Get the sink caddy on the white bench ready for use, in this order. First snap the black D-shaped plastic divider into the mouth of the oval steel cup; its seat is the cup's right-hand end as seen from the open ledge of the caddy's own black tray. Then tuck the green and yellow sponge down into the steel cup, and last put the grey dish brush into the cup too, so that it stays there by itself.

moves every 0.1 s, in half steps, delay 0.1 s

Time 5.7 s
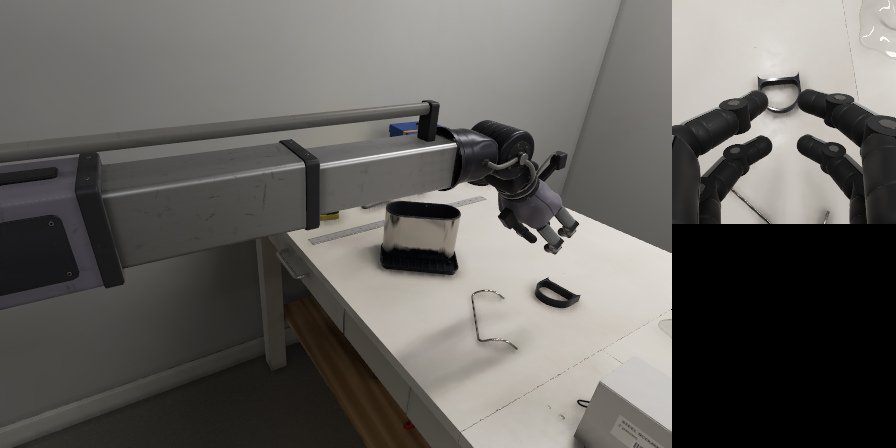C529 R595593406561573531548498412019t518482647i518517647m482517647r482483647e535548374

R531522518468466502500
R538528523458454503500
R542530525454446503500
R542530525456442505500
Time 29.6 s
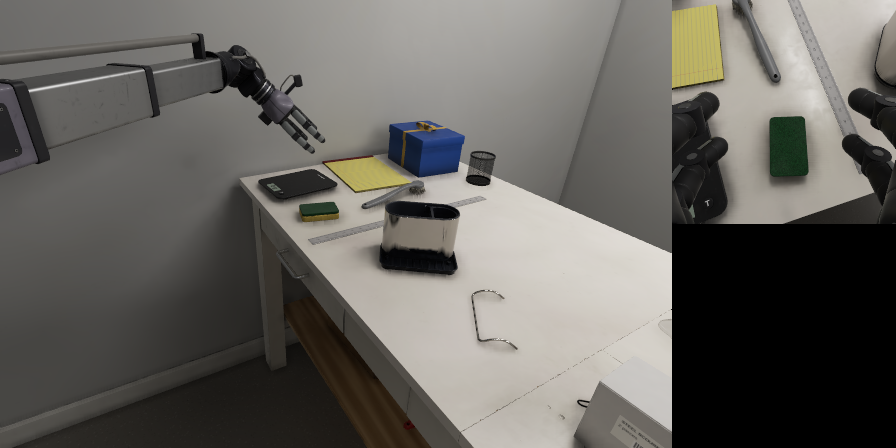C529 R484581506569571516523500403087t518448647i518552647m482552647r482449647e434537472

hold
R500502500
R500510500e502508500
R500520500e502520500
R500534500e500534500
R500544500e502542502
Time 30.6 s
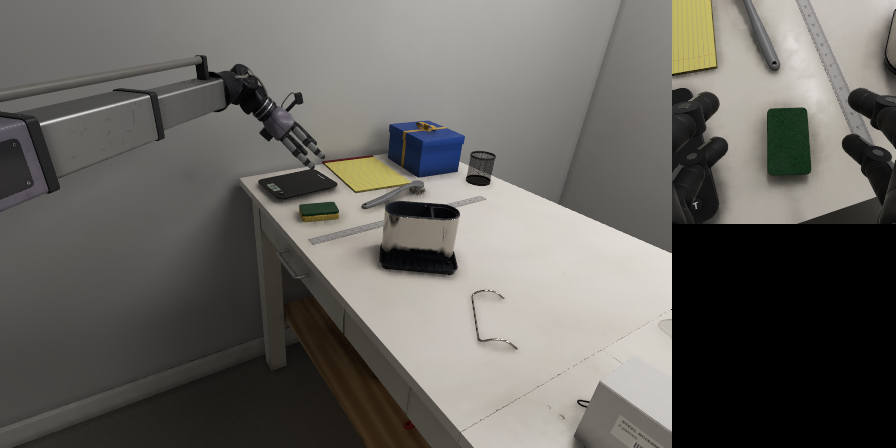C529 R484594506567572516523500403087t518448647i518552647m482552647r482449647e435551473

R500554500e502546502
R500554500e502546502
R500554500e502548502
R500556500e502546502
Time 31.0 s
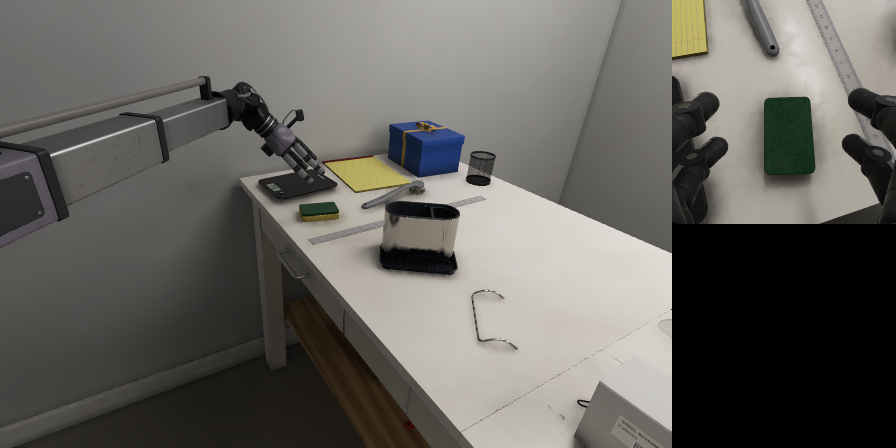C529 R484603506567572516523500403087t518448647i518552647m482552647r482449647e435558473

R500554500e502546502
R500556500e502546502
R500552500e500546502
R500552500e500546502
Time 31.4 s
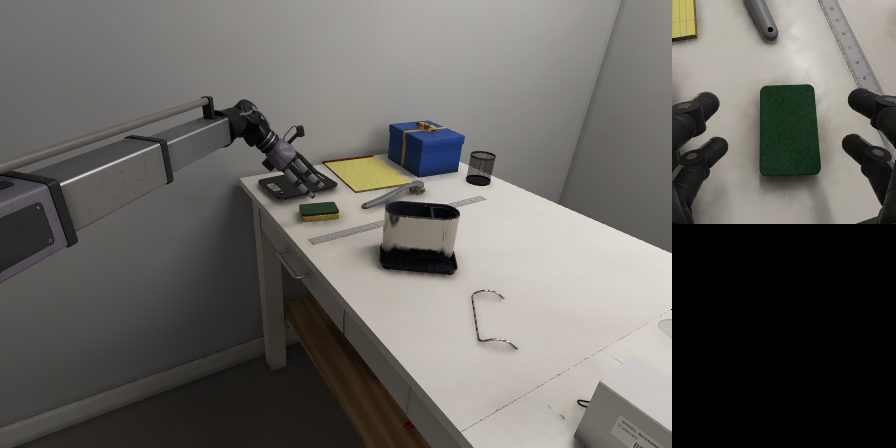C529 R484613506567572516523500403087t518448647i518552647m482552647r482449647e435568473

R500552500e502546502
R500556502e502546502
R500556500e502548502
R500550500e500546500
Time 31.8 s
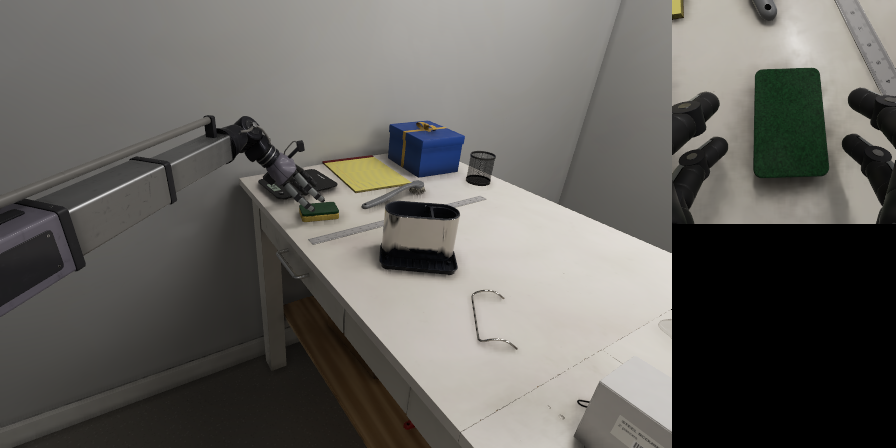C529 R484624506567572516523500403087t518448647i518552647m482552647r482449647e435581473

R500540500e494546498
R500528500e496532500
R500512500
hold
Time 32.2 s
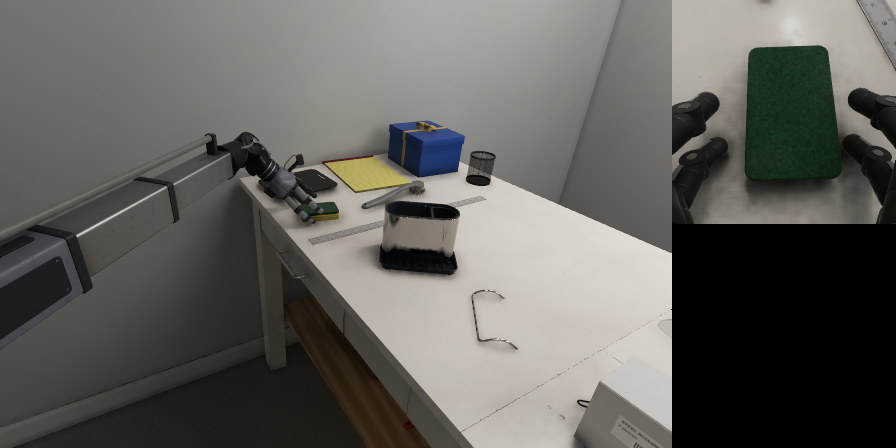C529 R484631506569571516523500403087t518448647i518552647m482552647r482448647e434587472

hold
hold
R496500496t500502500i500499500m500499500r500502500
R492500493t500508500i500493500m500493500r500507500
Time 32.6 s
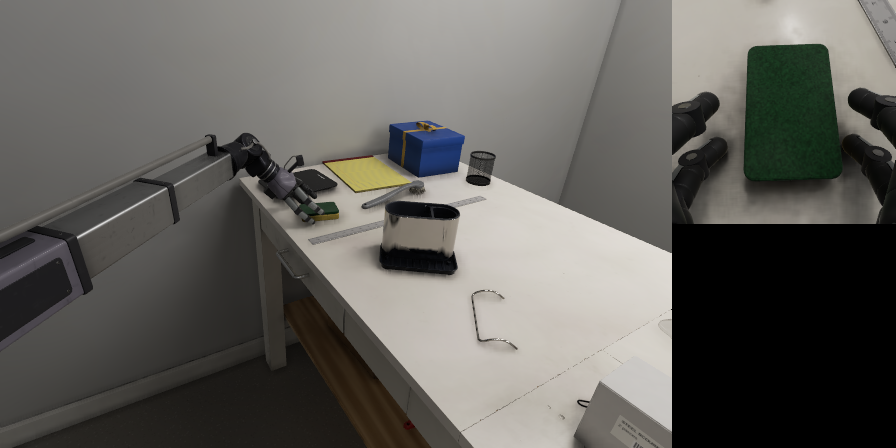C529 R484631506569571516523500403087t518448647i518552647m482552647r482448647e434587472

R491500491t500512500i500489500m500488500r500512500
R491500491500498500500i500489500m500488500r500512500
Rt500506500i500495500m500495500r500505500
Rt500503500i500495500m500496500r500504500
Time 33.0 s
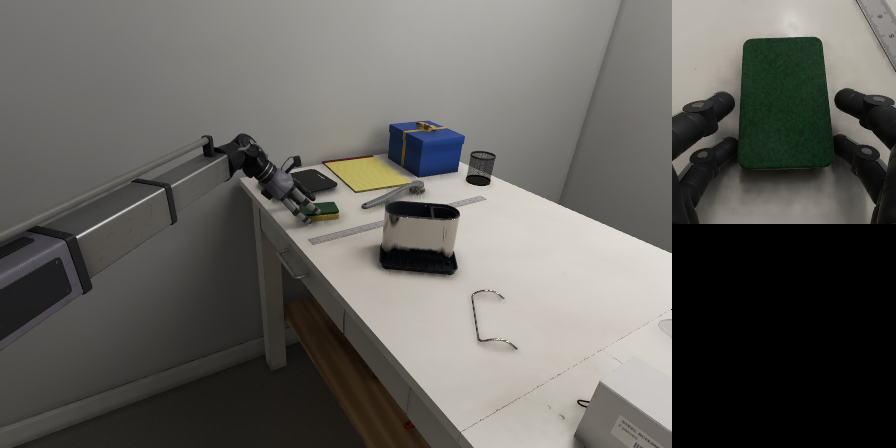C529 R482631504569571517524500403064t518460647i518541647m482541647r482460647e432587470

Rt500504499i500485498m500484498r500515498
Rt500513498i500471494m500470494r500530494
Rt500527493i500457484m500455484r500545484
Rt500535487i500454476m500450474r500551474
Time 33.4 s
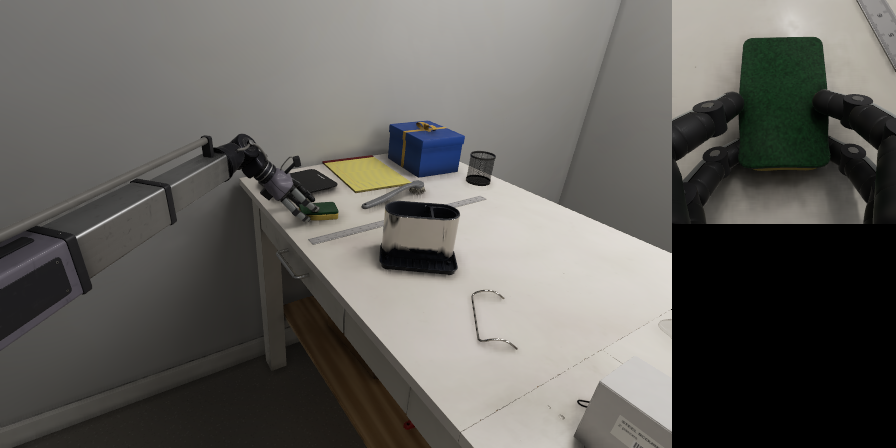C529 R482631504569571517524500403035t518470645i518521644m482526645r482473645e432587470

Rt500495502i500517505m500510503r500491503
Rt500483506i500533512m500526509r500476508
Rt500480506i500539511m500530508r500473507
Rt500491502i500527504m500517502r500485502
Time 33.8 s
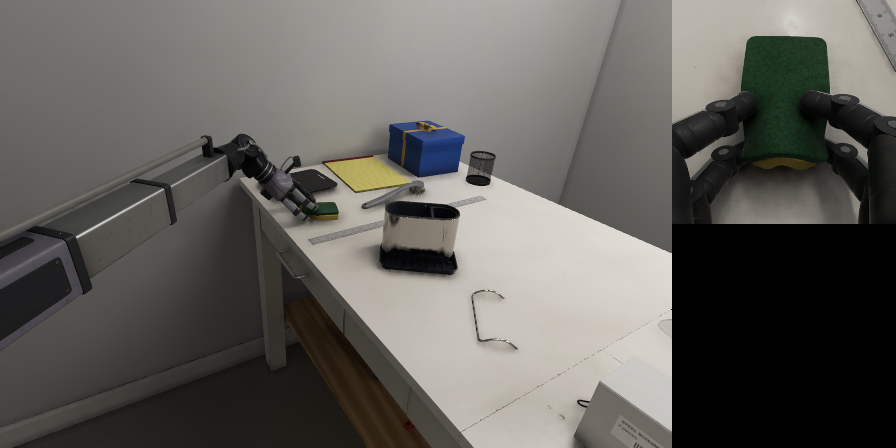C529 R482631504569571517524500403038t518471646i518526646m482530647r482471647e432587470

Rt500500499i500504500
Rt500504499i500492498m500503500
Rm500499500r500499500
Ri500493499m500496500r500501500
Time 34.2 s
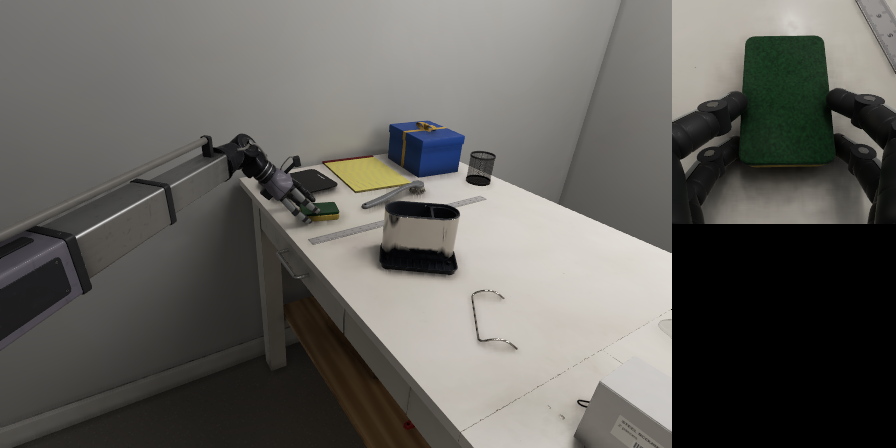C529 R482631504569571517524500403050t518469646i518535647m482541648r482463647e432587470

Rm500494500r500502500
Rm500492499r500503500
Rm500490499r500505500
Rm500490499r500506500
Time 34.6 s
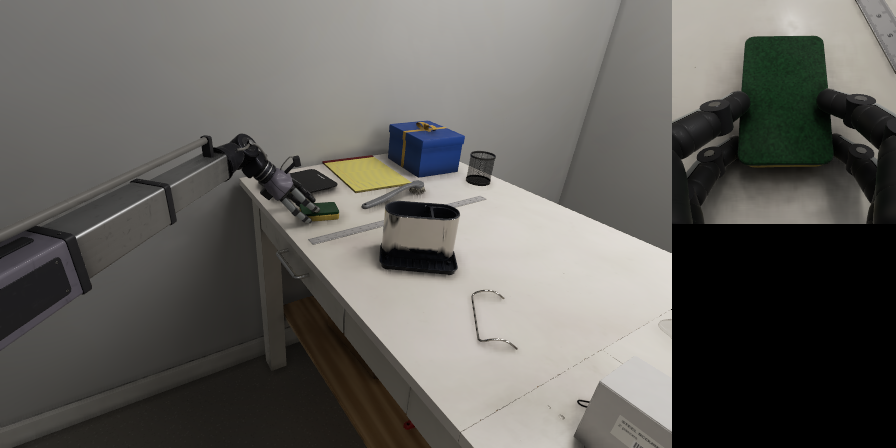C529 R482631504569571517524500403044t518470647i518530646m482536647r482463647e432587470

Rm500491499r500507500
Rm500492499r500509499
R500498500m500492499r500510499
R500488500m500493499r500511499e500488500
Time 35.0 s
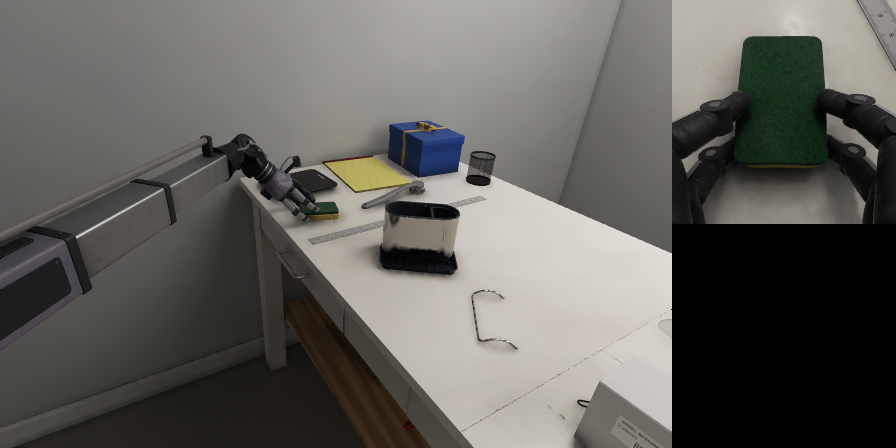C529 R482631504569571517524500403044t518470647i518530646m482531647r482464647e432587470

R500474500r500510498e500474500
R500460500r500509498e500462500
R500450500m500494498e498456498
R500440500e494452498
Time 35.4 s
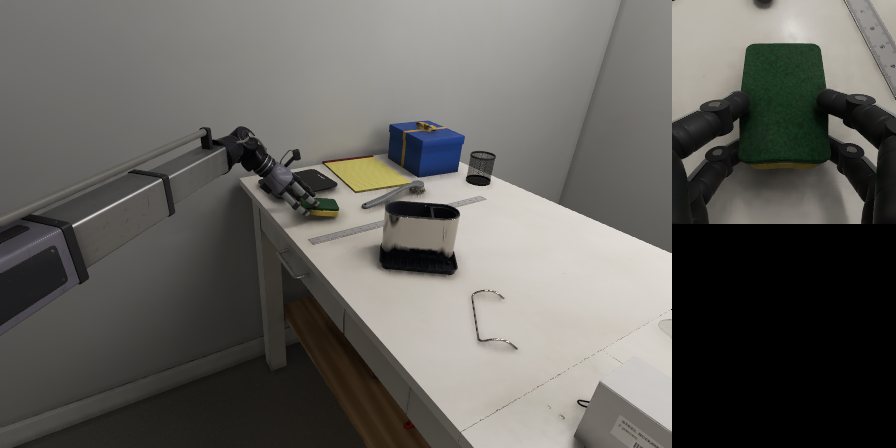C529 R482624504569571517524500403044t518470647i518530646m482530647r482470646e432580470

R500442500e494454498
R500444500e496454498
R500444500e498454498
R500446500e498452498
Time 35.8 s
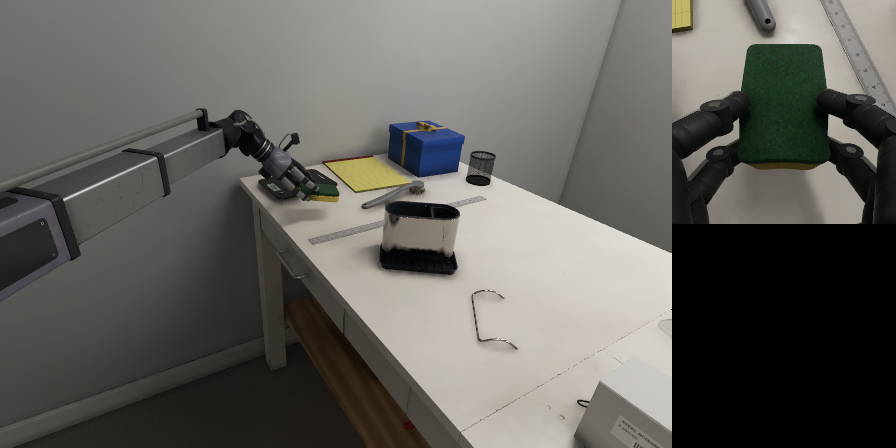C529 R482613504570569517524500403044t518470647i518530646m482529646r482471646e432570470

R500448500e500454498
R500446500m500496500e500454498
R500444500r500505499e498452498
R500446500e498454498
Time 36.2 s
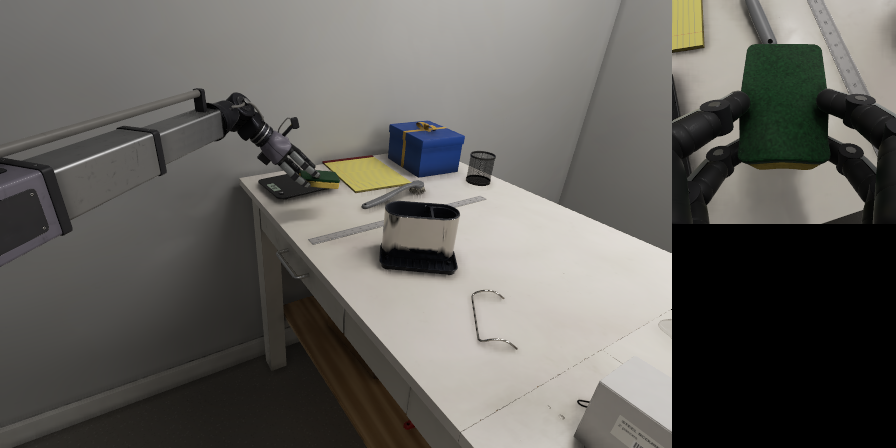C529 R482604504570569517524500403044t518470647i518530646m482530646r482471646e432563470

R500448500e500454500
R500448500e500454498
R500446500e498452498
R500452500e502454500
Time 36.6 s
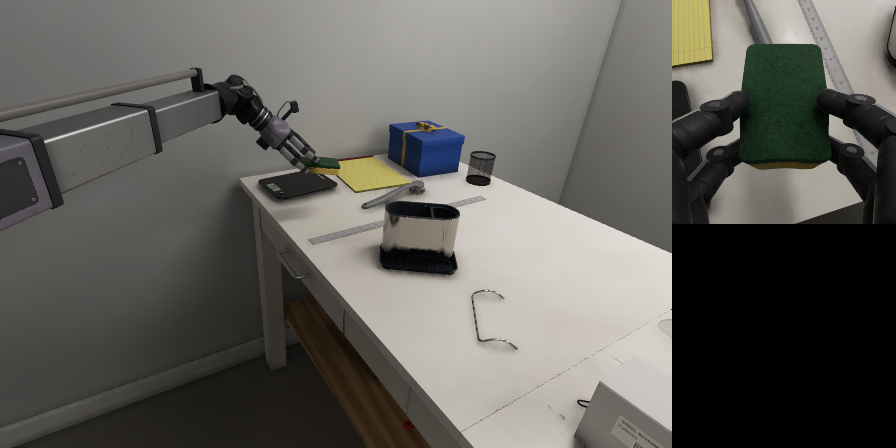C529 R482593504570570517524500403044t518470647i518530646m482530647r482471646e432550470

R500462500r500504499e506456500
R500476500e504472500
hold
hold
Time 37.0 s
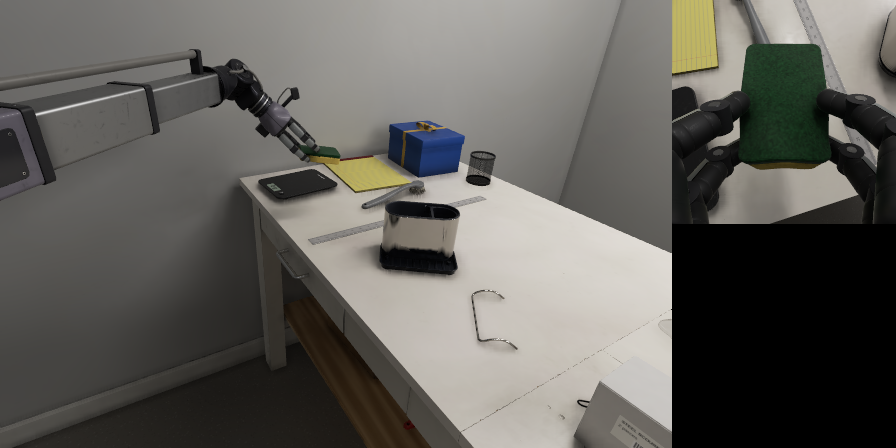C529 R482588504568571517524500403044t518470647i518530646m482530647r482470646e432544470

Rm500495499
hold
Rr500504500
R504502496496496500500
R509504493492488501500
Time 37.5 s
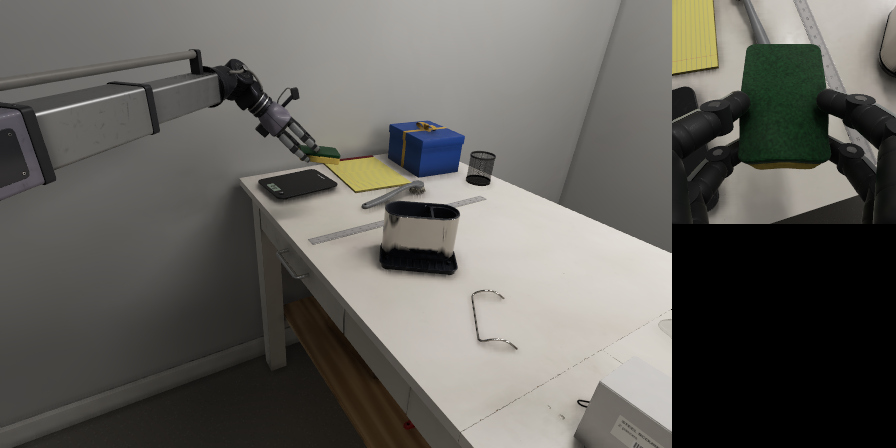C529 R482588504568571517525499403044t518470647i518530646m482530647r482469647e433544470

R519512487482474503500r500505499
R528518480469458506500
R536522475462444505500
R540524471458432505500
